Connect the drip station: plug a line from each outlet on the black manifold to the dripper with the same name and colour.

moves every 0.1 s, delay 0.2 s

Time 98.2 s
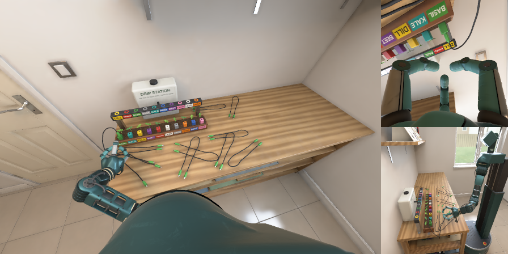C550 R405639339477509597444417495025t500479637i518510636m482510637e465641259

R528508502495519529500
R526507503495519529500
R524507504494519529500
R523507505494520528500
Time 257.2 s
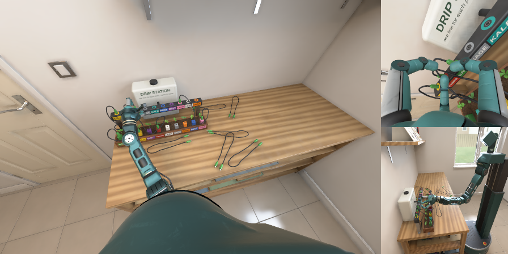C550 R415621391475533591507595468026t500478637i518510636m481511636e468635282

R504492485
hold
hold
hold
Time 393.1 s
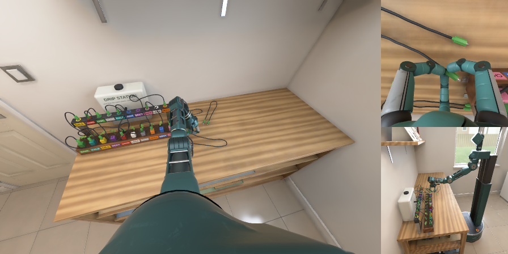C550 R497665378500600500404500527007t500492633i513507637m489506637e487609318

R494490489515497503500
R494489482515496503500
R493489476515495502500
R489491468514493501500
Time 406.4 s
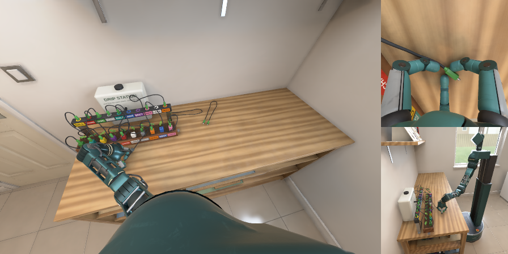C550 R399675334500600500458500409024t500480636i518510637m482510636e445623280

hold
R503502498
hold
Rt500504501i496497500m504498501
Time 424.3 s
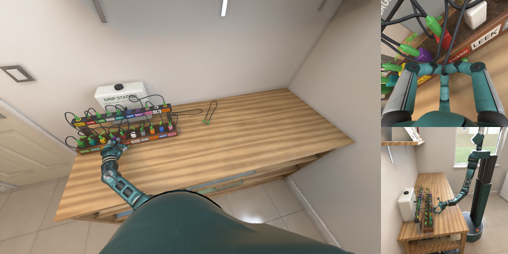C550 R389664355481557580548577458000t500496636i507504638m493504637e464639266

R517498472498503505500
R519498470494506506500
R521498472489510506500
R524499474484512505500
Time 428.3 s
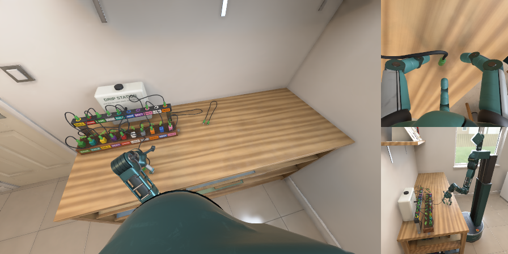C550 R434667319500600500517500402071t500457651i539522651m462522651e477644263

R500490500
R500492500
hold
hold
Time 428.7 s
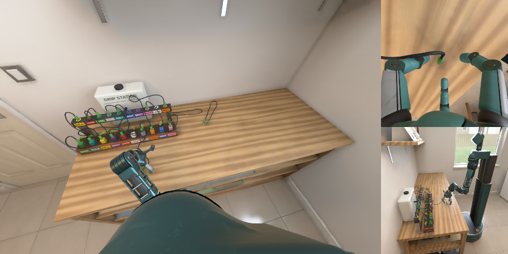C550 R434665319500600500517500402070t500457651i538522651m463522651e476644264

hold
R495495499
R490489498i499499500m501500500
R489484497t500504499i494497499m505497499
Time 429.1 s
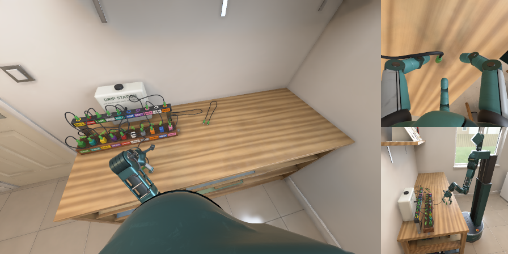C550 R434664319500600500517500402070t500457651i538522651m463522651e476643264

R490481497t500502497i498499497m502499497
R493478498t500501500i498499500m502499500
R495478499t500505499i493496498m507496498
R498487499t500499500i501500500m499500500
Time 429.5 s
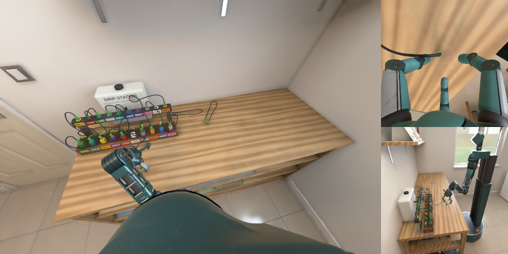C550 R430658318500600500517500402063t500460650i534520650m466520650e471642267

R499495500t500505498i494497497m506497497
Rt500509497i490494496m510494496
Rt500513496i485491494m515491494
Rt500495501i505503501m495503501
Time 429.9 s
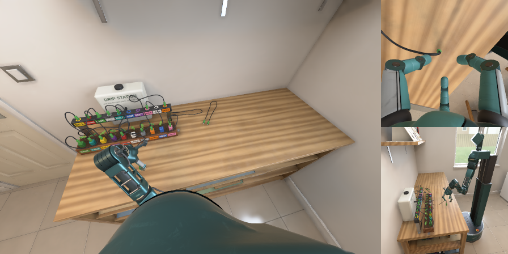C550 R429652318500600500517500402058t500461649i532518649m468518649e468640269

Rt500497499i503502499m497502499
Rt500491500i512507501m488507501
Rt500496498i507504499m493504499
hold
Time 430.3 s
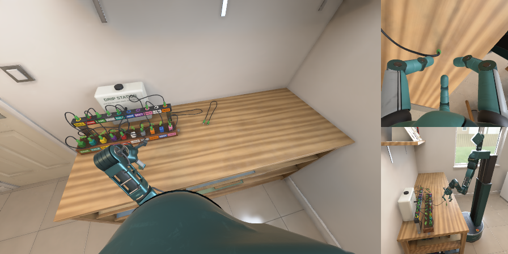C550 R429652318501600500517500402048t500465647i527516647m473516647e468640269

Rt500499499i502501499m498501499
R500495500t500502498
R500489500t500504499i494497498m505497498
R500486500t500502498i497499496m502499496
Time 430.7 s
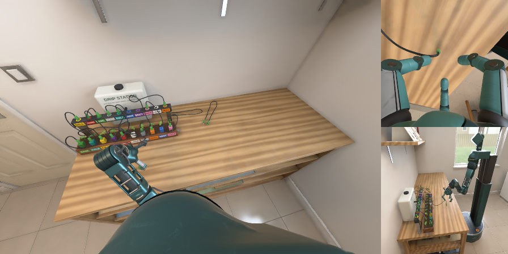C550 R429652318500600500517500402061t500461645i534519646m467519646e468640269

R500489500t500506493i494496492m506496492
R500493500t500509492i492496493m508495493
Ri492495495m509495495
Rt500505498i493496498m508496498
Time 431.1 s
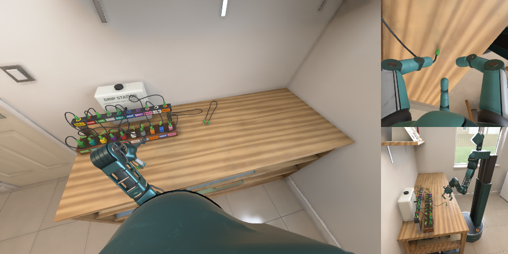C550 R429647318500600500517500402051t500466642i529517641m471517641e465638272

Rt500503500
Rt500503500i496498500m504498500
Rt500504500
Rt500503499i499499499m501499499
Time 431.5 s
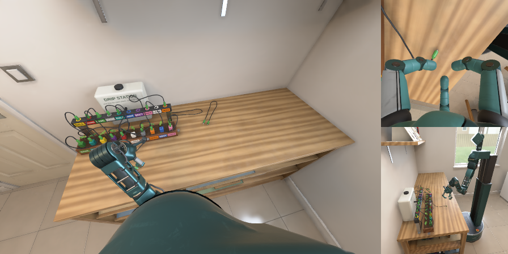C550 R429646318500600500517500402032t500474636i520512636m480511636e465638272

Rt500506497i495497496m505497496
Rt500502500i499500500m501500500
Rt500501500i497498499m503498499
Rt500504498i493496497m506496497
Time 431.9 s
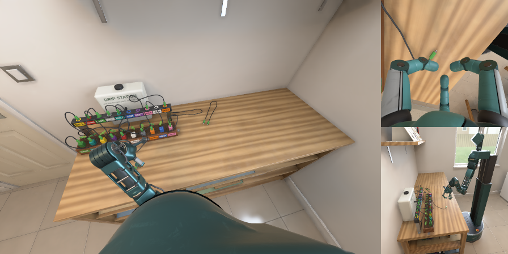C550 R429646318500600500517500402024t500479635i517510635m483510635e465638272

Rt500500501i501501501m498501501
hold
Ri505503503m495503503
hold
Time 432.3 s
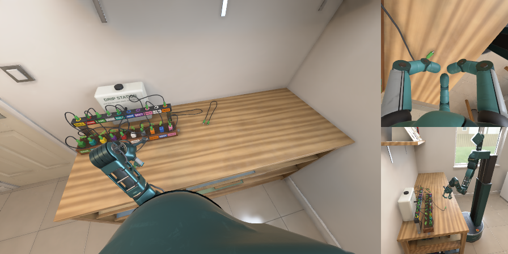C550 R429646318501600500517500402015t500482634i513507633m487507633e465638272

hold
hold
hold
R500500500500502501500
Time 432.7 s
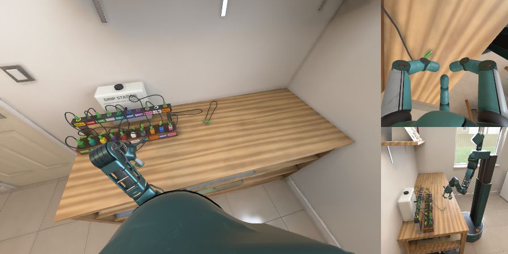C550 R429646318500600500517500402023t500480636i517510636m483510636e465638272

R498503501498510508500
R497506503496519515500
R498506503495524520500
R498505502495526522500
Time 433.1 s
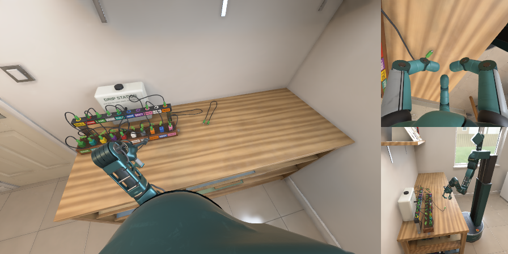C550 R428647318493600499508499400024t500480636i517510636m483510636e466638272

R498505502495527522500
R498505502494527522500
R498505501493527522500
R499505501492527521500
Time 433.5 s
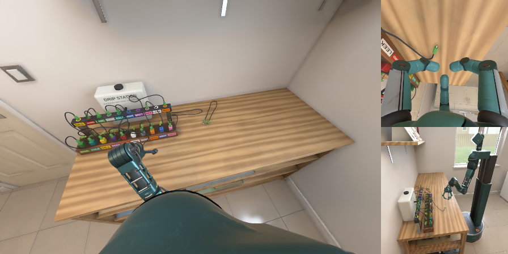C550 R426649319462592500472488405024t500480636i517510636m482510636e473641270

R499505501492528520500
R498505501491528520500
R497505501490527520500
R497505500489527520500
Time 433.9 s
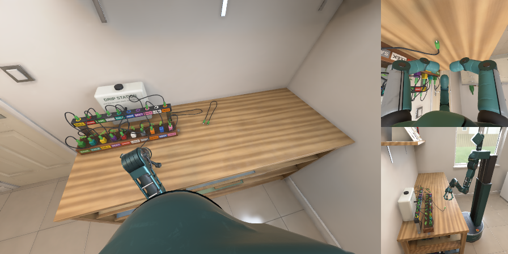C550 R425651320437577511444465425024t500480636i517510636m482510636e481644263

R497505500489527520500
R497504501488527519500
R497504501487527519500
R497505500487527519500
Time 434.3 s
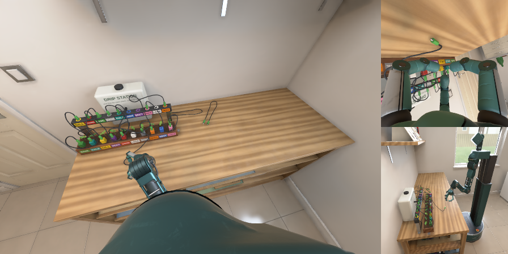C550 R423653320425560528435437458024t500480636i517510636m482510636e487646256

R497505500487527518500
R497505500486527518500
R497504501485527517500
R496504501485527517500
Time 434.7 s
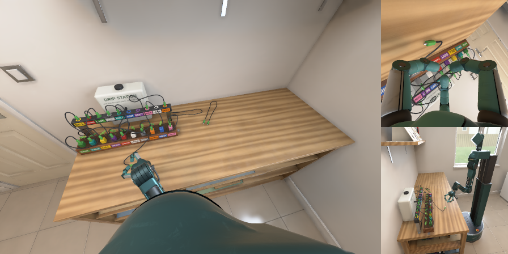C550 R422654321426546548446416497024t500480636i517510636m482510636e491647251

R496504501484527517500
R496504500484527517500
R496503501484527516500
R496503501483527515500
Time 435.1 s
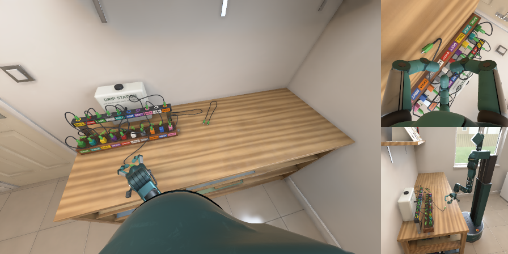C550 R420656322438542566474409534024t500480636i517510636m482510636e493647249

R496503501482527515500
R496503501482527515500
R496503502482527514500
R496503502482526513500
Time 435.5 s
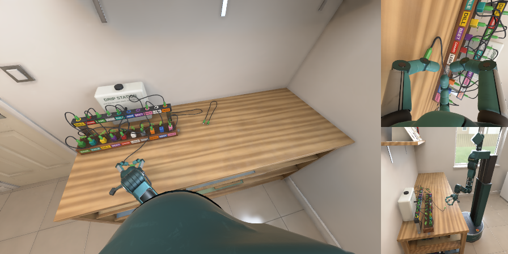C550 R419657322456548576513420558024t500480636i517510636m482510636e490647250

R496503502481526513500
R497503502481527513500
R497503502480527512500
R497503502480526511500
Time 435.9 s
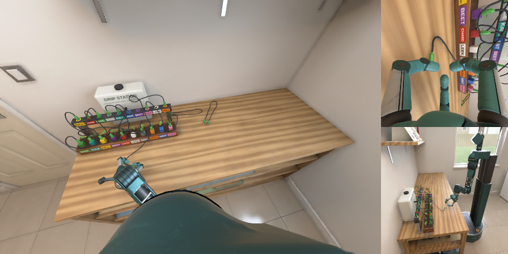C550 R418659323476562574551443564024t500480636i517510636m482510636e485646254

R497503503479526511500
R497503503479527510500
R497503503479527509500
R497504503478526509500
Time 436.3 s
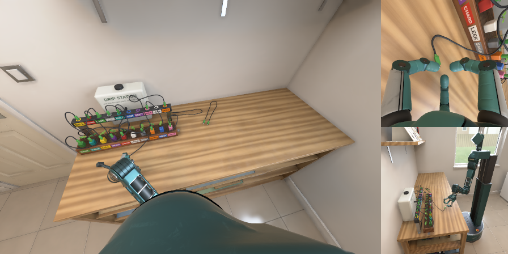C550 R417661324491580559581472551024t500480636i517510636m482510636e479645260

R497504503478526508500
R498504503478526506500
R498504503478525505500
R498504502480522505500
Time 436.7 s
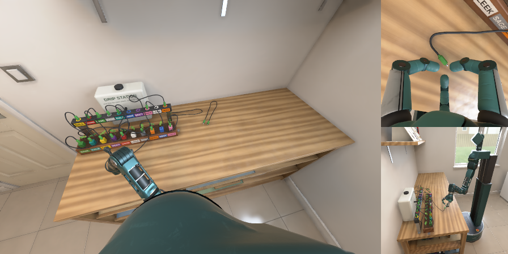C550 R416663324499594533598494521024t500480636i517510636m482510636e474642267

R499504502484517503500
R500503501489512502500
R500504501493507500500
R500506500495504499500
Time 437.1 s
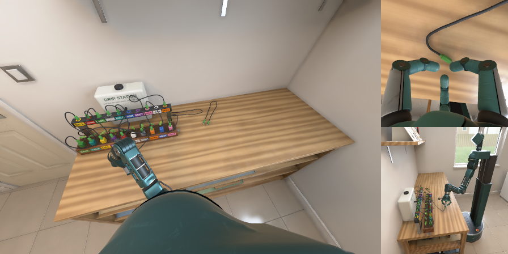C550 R415665324500600507600501492024t500480636i517510636m482510636e471639274

R500504500497501499500
hold
R500500501
hold
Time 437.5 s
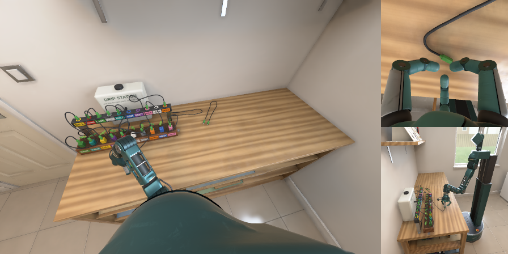C550 R415667324500600500599500487024t500480636i517510636m482510636e470638276

R499501501
R495509503500501500500
R491517506500502500500
R492519506500502500500
R495516504
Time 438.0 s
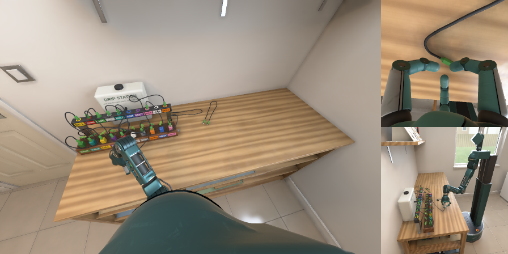C550 R414669325501600500599499486024t500480636i517510636m482510636e470638277

R498512502
R500509500
R501507500
R501506500t500497502
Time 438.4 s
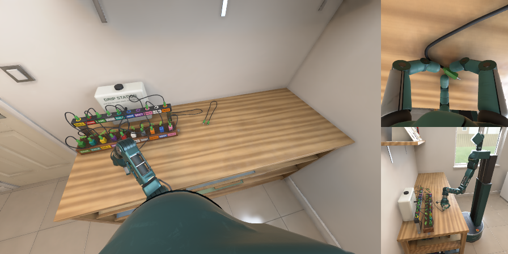C550 R411675327500600500599500485023t500481635i517510636m482510636e469638277

Rt500500503i498499500m502499500
Rt500502503i496498500m504498500
hold
Rt500496503i498499500m504498500
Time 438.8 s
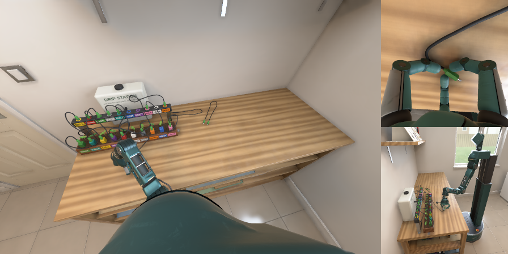C550 R411675327499600500599501485021t500482633i517510636m483510636e469638277

Ri501500500m504498500
Rm504498501
Rt500498503i498499499m501499499
Rt500503500i492495495m506497495
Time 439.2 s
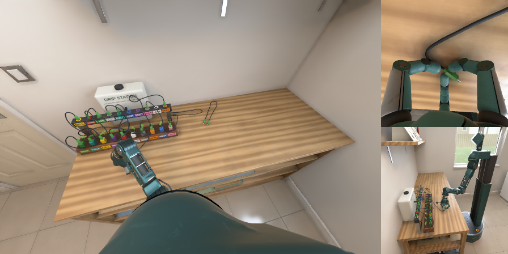C550 R411675327499600501599501485017t500482633i516509637m487507636e469638277

Rt500507497i486492490m511494490
Rt500510495i483490486m515491487
Rt500510496
Ri484491488
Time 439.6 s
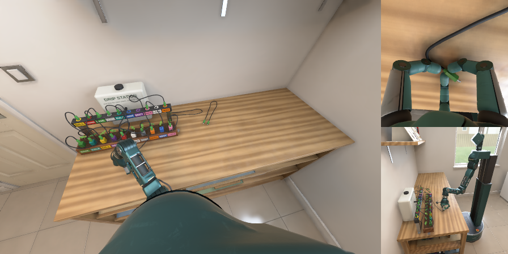C550 R411676327499600500599501485013t500484632i514508635m489506635e470638277

Rt500508497
Rt500507497i483490488m515491489
hold
hold
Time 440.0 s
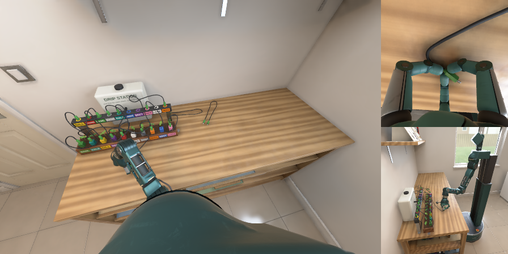C550 R411676327500600500599500485010t500487632i513508635m489506634e469638276

Rt500507497m516491488
hold
Ri482490488
hold
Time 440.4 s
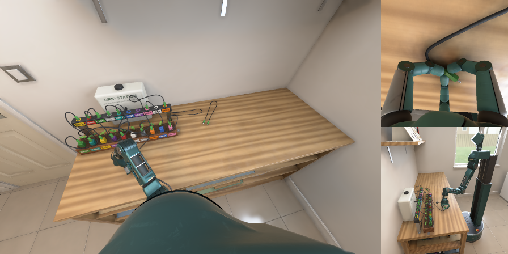C550 R411676327500600500599500485008t500490631i513508635m489506635e469638276

Rm517490488
R501499499t500505498i482490487
R501495499
R501490500i481489486
R500485500t500506497m518490486
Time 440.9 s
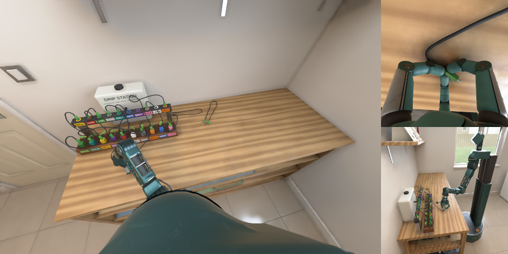C550 R411675327500600500599500485008t500491631i513508636m489506636e469638276

R500480500
R500479500t500506496
R500486500i480489485
R500495500
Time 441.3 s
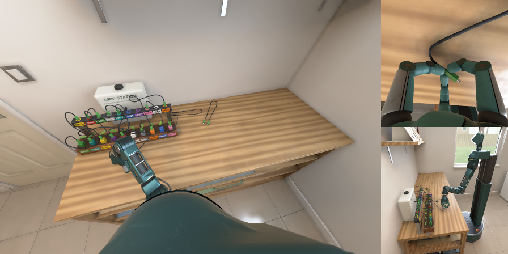C550 R412670327500600500599500485008t500491633i513508637m489506636e468637278

Rm519489486
hold
R500498501501500501500t500507495m519489485
R503486508509503509500i480488484
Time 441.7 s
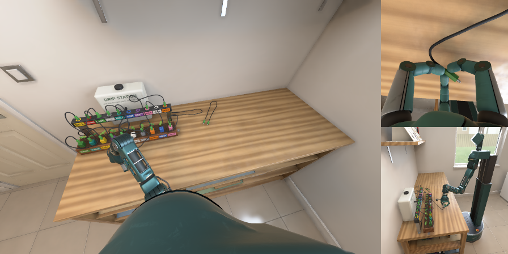C550 R412666327500600500599500485008t500491633i513508637m489506636e468636279

R506472516517506518500
R509464522520508523500
R509462525521510524500
R509461527521511525500
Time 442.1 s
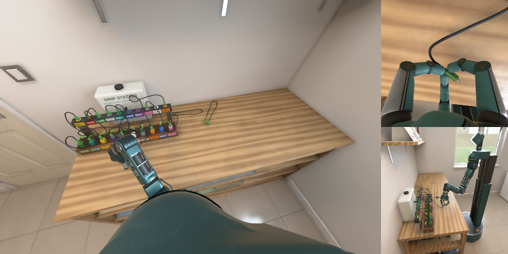C550 R413660331488598513597515481007t500491633i513508637m489506637e472639275

R508461529521511525500
R508459530521512525500
R509458531521514525500
R508459533520515525500
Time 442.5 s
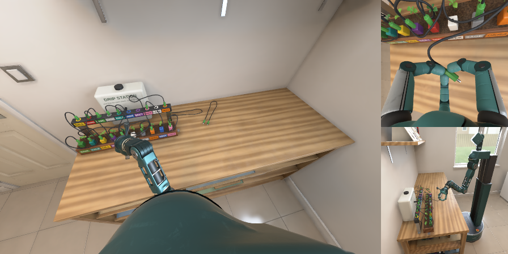C550 R415643343459580544581554478007t500491633i513508637m489506637e482644267

R507460537519516525500
R505464543517517524500
R502469548515518523500
R498479553511519521500
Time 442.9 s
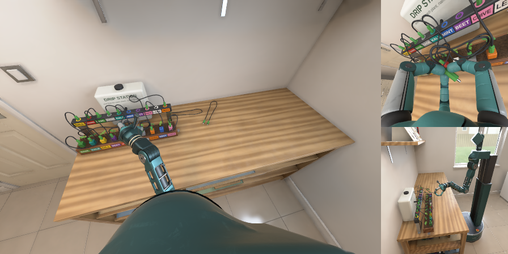C550 R418624358449546573552584484007t500491633i513508637m489506637e485645263

R495488556507520518500
R492497558503520514500
R491504557500519510500
R492509551498517506500
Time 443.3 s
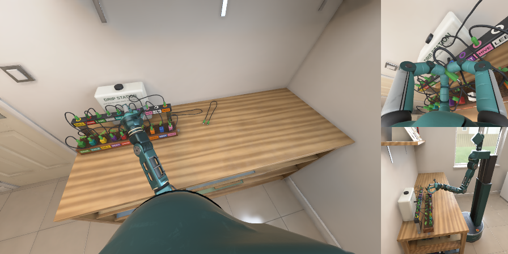C550 R418614380462518591520597489007t500491633i513508637m489506637e478641273

R493510541496514502500
R495509530496510500500
R497507519496506499500
R498504510
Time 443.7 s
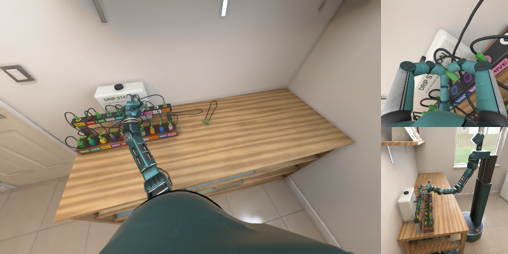C550 R416617402483517597507598484007t500491633i513508637m489506637e465630289

hold
hold
hold
R493501501
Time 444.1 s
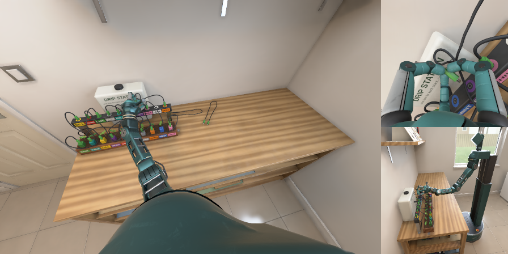C550 R415619407489521597507598480007t500491633i513508637m489506637e461625294

R486503503
R484505503
R488507502
R493510500
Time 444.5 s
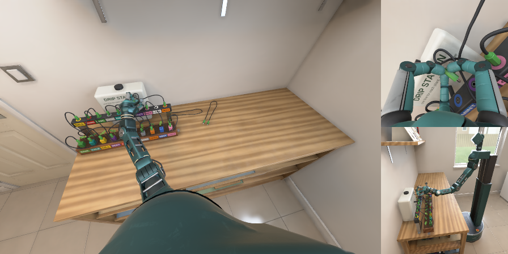C550 R412619408488521597506598480007t500491633i513508637m489506637e459623295

R497512500
R499512499
R501510499
R506507499
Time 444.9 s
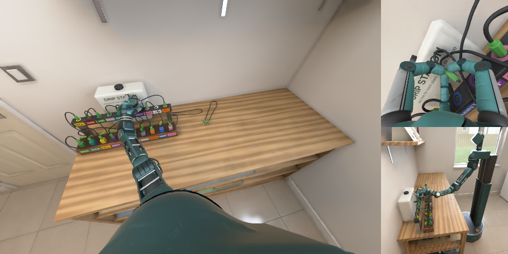C550 R409624408488520597506598480007t500491633i513508637m489506637e456620297

R511504499
R513501498
R513499497
R513500496
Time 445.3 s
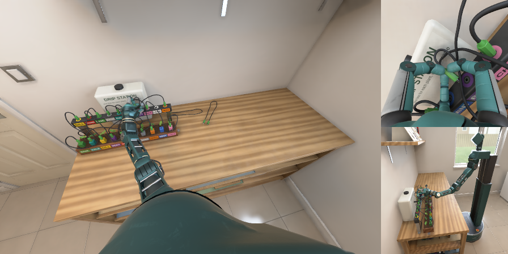C550 R412626408488521597507598480007t500491633i513508637m489506637e458621296

R511500496
R505499499
R500499502
R497499506
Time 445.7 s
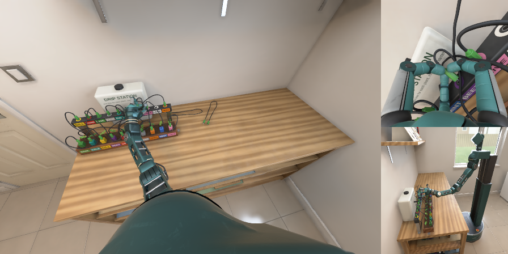C550 R417626406488521597507598480007t500491633i513508637m489506637e462626293

R496499507
R497499505
hold
hold
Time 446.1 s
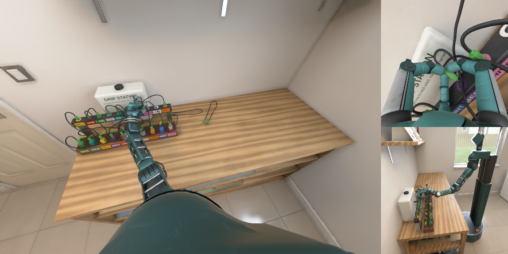C550 R415625408489521597507598480007t500491633i513508637m489506637e461624295

hold
R502501500500501500500
R503501499500502500500
R506501497500505499500
R509501495500507499500
